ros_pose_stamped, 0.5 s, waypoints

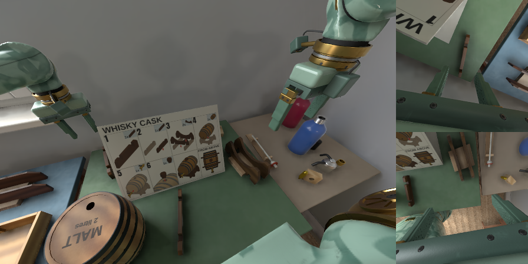R 305 -339 1119, 0 0 -100, 0 -100 0, 110. L 615 195 1003, 0 0 -100, -16 99 0, 50. Base. Head -23 44. Camera 168 -32 1313, 66 -28 -70, -39 -92 0
right_pose: {position: {x: 0.3054, y: -0.3390, z: 1.1188}, orientation: {x: -1.000, y: 0.000, z: 0.000, w: 0.000}}
right_gripper: {position: 0.1100}
left_pose: {position: {x: 0.6153, y: 0.1947, z: 1.0025}, orientation: {x: 0.080, y: -0.997, z: 0.001, w: 0.000}}
left_gripper: {position: 0.0504}
base: {forward: 0.0000, left: 0.0000, turn_left: 0.000}
head: {pan: -0.405, tilt: 0.771}

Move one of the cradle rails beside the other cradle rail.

right_pose: {position: {x: 0.3054, y: -0.3393, z: 1.1186}, orientation: {x: -1.000, y: 0.000, z: 0.000, w: 0.000}}
left_pose: {position: {x: 0.6364, y: 0.2236, z: 0.9007}, orientation: {x: 0.099, y: -0.995, z: -0.002, w: -0.002}}
base: {forward: 0.0002, left: -0.0001, turn_left: 0.000}
